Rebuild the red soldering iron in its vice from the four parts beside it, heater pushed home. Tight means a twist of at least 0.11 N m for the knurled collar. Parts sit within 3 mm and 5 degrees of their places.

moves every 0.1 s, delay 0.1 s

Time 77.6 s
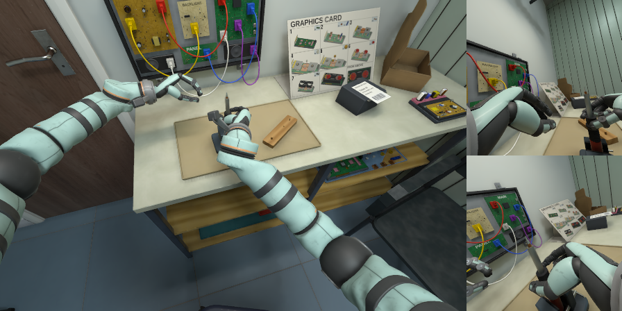C553 R491597361443540571578500563017t513519604i513561605m506537558e548604265 L470590372582557493457553427007t513470605i518451606m504451606e403567290

Ri500497500
hold
R501498499500499500500
R502498498500493500500
R504498498500486500500
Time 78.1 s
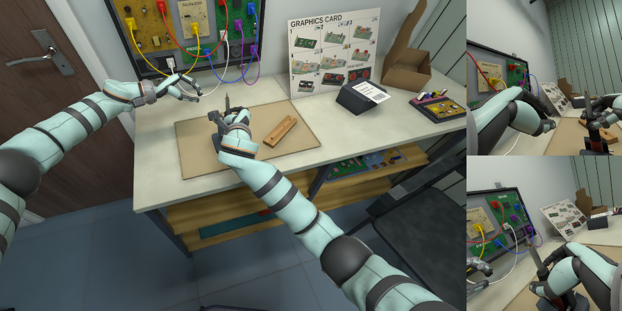C553 R491597361441541570577500564016t513519604i513559605m506536562e548604265 L470590372582557493457553427007t513470605i518451606m504451606e403567290

R505498498500483500500
R505498498500483500500
R504498498500483500500e533488510
R504498498500482500500e534483512
R504499499500482500500e531480513
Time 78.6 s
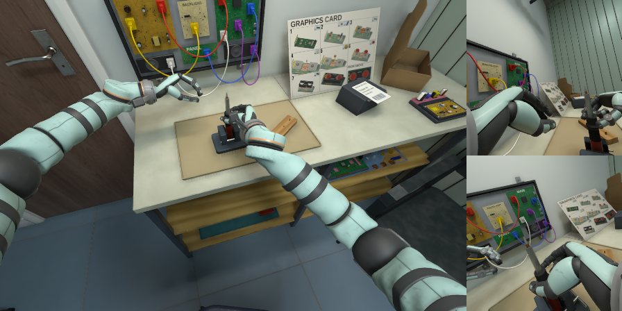C553 R492597359423541549553500585016t513519604i513559605m506536562e563602268 L470590372582557493457553427007t513470605i518451606m504451606e403567290

R503498501500482500500
R502499501499482500500
R501499501499483500500
R501498501500482500500
R502498501500484500500
